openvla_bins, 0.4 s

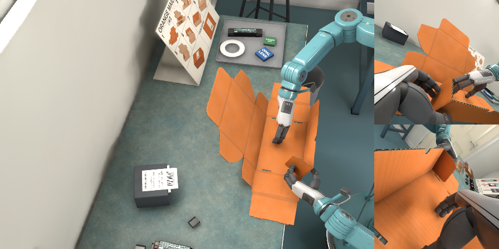R 331 23 1575, -12 57 81, -22 78 -58, 77, tips 14 0 124, 21 92 125, 4 92 125. L 384 151 1441, 18 -61 77, 98 11 -14, 48, tips 15 -16 125, 21 -81 126, 4 -78 125. Base. Camera 2114, -5 -59 -80

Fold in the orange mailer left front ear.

128 128 128 128 128 128 199 128 128 128 128 128 128 128 128 128 132 112 139 128 128 128 102 128 129 127 128 137 128 128 126 128 128 128 128
